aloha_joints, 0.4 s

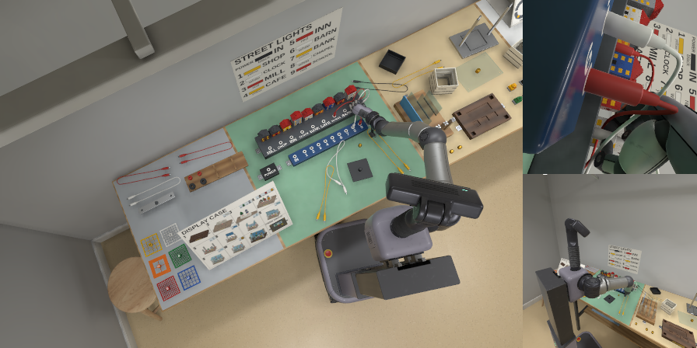R joints 86 19 31 66 -47 44 -64, 681 -96 55, 86 -16 -48, 34 89 31, 0, tips 11 29 90, 16 46 92, 5 38 52, -8 37 46. Torso joints 823. Base. Camera -34 352 1687, 28 3 -96, -21 -97 -9
[1.500, 0.336, 0.547, 1.158, -0.826, 0.769, -1.123, 0.00, 0.011, 0.029, 0.090, 0.016, 0.046, 0.092, 0.005, 0.038, 0.052, -0.008, 0.037, 0.046, 0.823, 0.000, 0.000, 0.000]

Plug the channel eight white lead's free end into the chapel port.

[1.496, 0.333, 0.548, 1.151, -0.828, 0.769, -1.119, 0.10, 0.014, 0.023, 0.091, 0.014, 0.056, 0.092, 0.005, 0.037, 0.058, -0.008, 0.034, 0.055, 0.824, 0.000, 0.000, 0.000]
